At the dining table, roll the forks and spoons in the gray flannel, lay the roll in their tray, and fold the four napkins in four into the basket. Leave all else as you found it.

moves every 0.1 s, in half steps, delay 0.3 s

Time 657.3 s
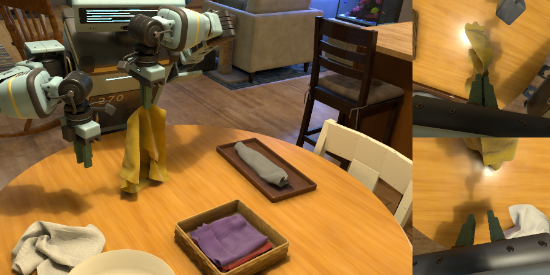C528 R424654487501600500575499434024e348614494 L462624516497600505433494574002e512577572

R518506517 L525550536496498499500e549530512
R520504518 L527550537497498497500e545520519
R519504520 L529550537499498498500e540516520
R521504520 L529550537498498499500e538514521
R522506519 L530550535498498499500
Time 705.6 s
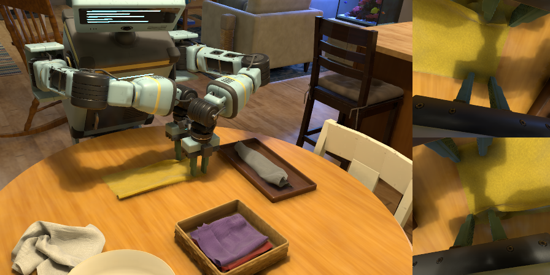C528 R488683550502600495416499446028e425608510 L502684526497600505584500554028e547614585

R499508498502500501500
hold
hold
R497508497500500500493 L498508499499500502493
R493508496 L496508499
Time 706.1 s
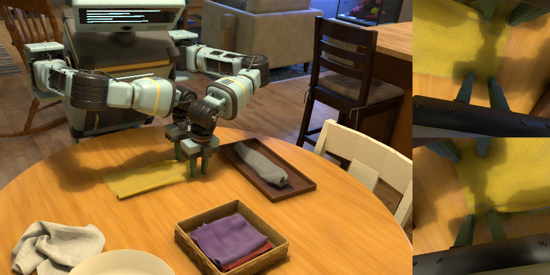C528 R488684550502600496416499446027e425609510 L502684526498600505584500554028e547614585

R491508493500500500493 L494508498500500500493
R491508493500500500493 L493508496
R491508493 L493508496499500502494
R491508495500500500495 L493508496
R491508495 L492508498502500501497
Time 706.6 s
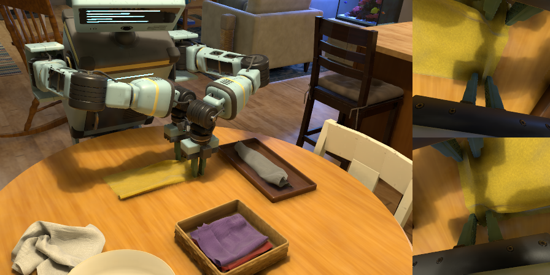C528 R487684549502600495416499446015e424609509 L501684526498600504584499554015e547614585

R493508496500500500497 L492508498502500501500
L494508498499500502497
R497508497500500500497 L496508499499500502500
hold
hold
